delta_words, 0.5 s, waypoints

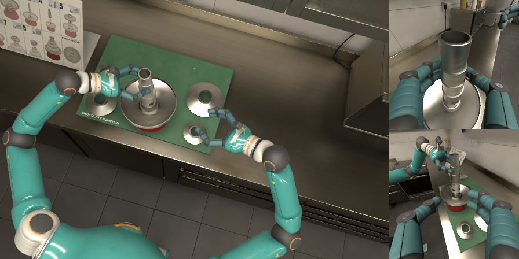R 107 915 341, -76 34 55, 59 0 81, 49, tips 0 -34 146, 12 33 146, -12 33 146. L -89 957 485, 90 38 21, 23 1 -97, 39, tips 0 27 145, 12 -28 147, -12 -29 146. Base. Camera 2090, 7 94 33, 100 -8 0

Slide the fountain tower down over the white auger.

R right 0 open 1t500500500i500500500m500500500 L left 1 down 23 tipaway 0 close 14t500474490i500522493m500523493
